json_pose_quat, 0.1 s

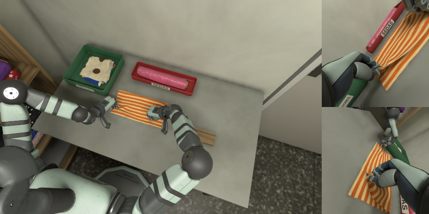R 494 -119 31, 0 4 -100, 14 99 4, 0, tips 15 37 103, 18 49 105, 4 47 105, -11 44 102. L 489 95 38, 25 -4 -97, -96 14 -26, 0, tips 12 -38 103, 19 -45 105, 4 -45 105, -11 -41 102. Base. Camera 177 -282 957, 39 15 -91, 34 -94 -1
{"right": {"position": [0.494, -0.119, 0.031], "rotation": [0.002, -0.072, -0.997, -0.021], "gripper": 0.000, "thumb": [0.015, 0.037, 0.103], "index": [0.018, 0.049, 0.105], "middle": [0.004, 0.047, 0.105], "ring": [-0.011, 0.044, 0.102]}, "left": {"position": [0.489, 0.095, 0.038], "rotation": [0.085, -0.647, 0.751, -0.098], "gripper": 0.000, "thumb": [0.012, -0.038, 0.103], "index": [0.019, -0.045, 0.105], "middle": [0.004, -0.045, 0.105], "ring": [-0.011, -0.041, 0.102]}, "base": [0.000, 0.000, 0.000]}

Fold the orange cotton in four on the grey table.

{"right": {"position": [0.483, -0.120, 0.021], "rotation": [0.003, -0.072, -0.997, -0.016], "thumb": [0.015, 0.046, 0.098], "index": [0.017, 0.041, 0.102], "middle": [0.004, 0.045, 0.104]}, "left": {"position": [0.477, 0.095, 0.028], "rotation": [0.092, -0.646, 0.750, -0.107], "thumb": [0.014, -0.049, 0.097], "index": [0.017, -0.037, 0.102], "middle": [0.004, -0.043, 0.103]}}
